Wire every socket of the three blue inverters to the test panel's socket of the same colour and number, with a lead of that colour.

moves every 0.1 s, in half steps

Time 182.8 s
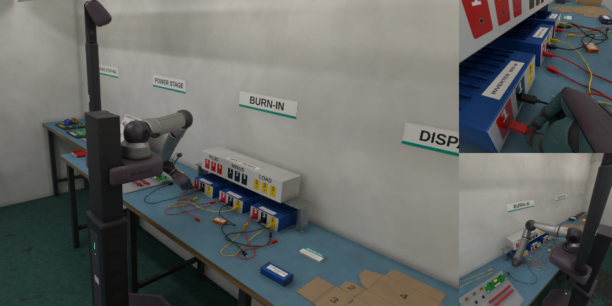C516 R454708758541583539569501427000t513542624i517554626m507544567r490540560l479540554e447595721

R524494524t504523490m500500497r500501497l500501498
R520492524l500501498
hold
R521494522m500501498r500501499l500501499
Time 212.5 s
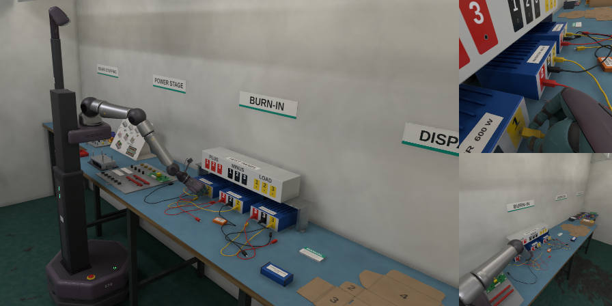C516 R477706740546574549573500432000t510538623i516558626m507545563r490544556l478542551e379601744

R493500507t500499500i500501500
R491500503t501496500i500502500
R492502501500500500500t501495500i500504499
R489500492495502505500t504494500i500504499m500500502r500498503l501498503
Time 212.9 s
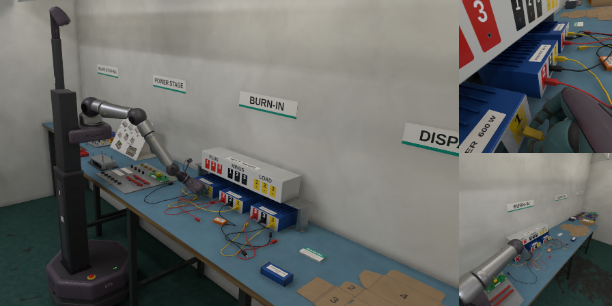C516 R477707741546574549574500432004t510534623i515563626m507545563r490544556l478542551e379600744

R482502485490506511500t504495501m500499507r500499503l500499503
R479504480486508514500t504497501i500501500m500499505r500498506l500499504
R477506480486510514500i500499500r500499503l500499502
R484502487488506510500m500499504l501497504
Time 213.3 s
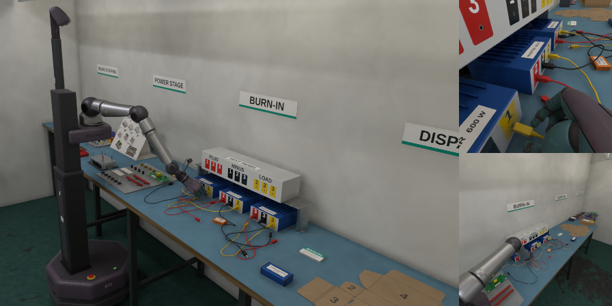C516 R474708738543580543571500429010t514529624i515565626m507544568r490541561l478540555e381597748

R489498492493504505500r500500502l501498503
hold
Rm500500502r500500502l500500502
Rr500500502
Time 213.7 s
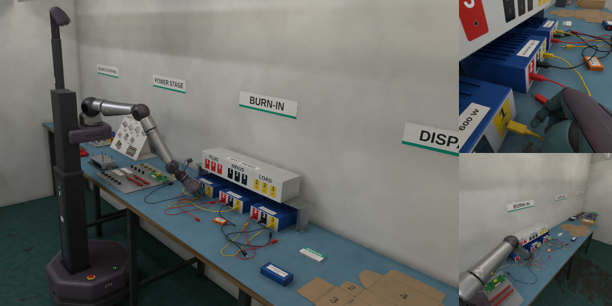C516 R473708737541582540569500428009t515529624i516564625m507542572r490541563l479538559e383595750

Rm500501502r500500502l500501501
Rt500505500i500495500r500499502
hold
Rt500505500i500495500
Rt500505500i500495500
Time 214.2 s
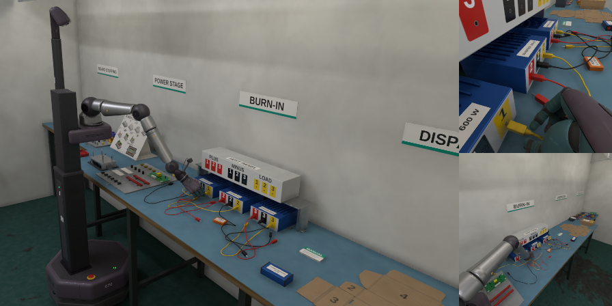C516 R473708737541582540569500428003t515534624i516560626m507543574r490540566l479539559e383595751

Rt500504500i500495500
Rt500504500i501494500
Rt500505500i501494500
Rt500501499i500497499
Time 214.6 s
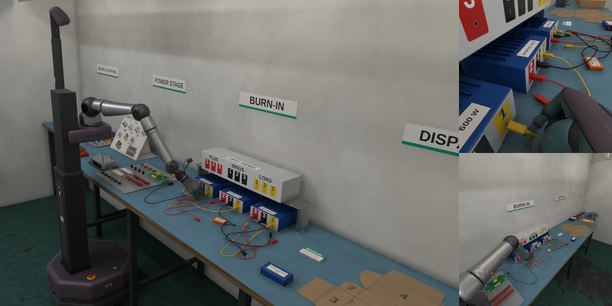C516 R473708737541582540569500428000t515537625i516555626m507543574r490540566l479539559e383595751

Rt501510497i502489496m500500499r500500499
R498500502t502518494i503481493m500500497r500500497l500500497
Rt502523491i504477490l501500497
Ri505477490m500500497r500500497
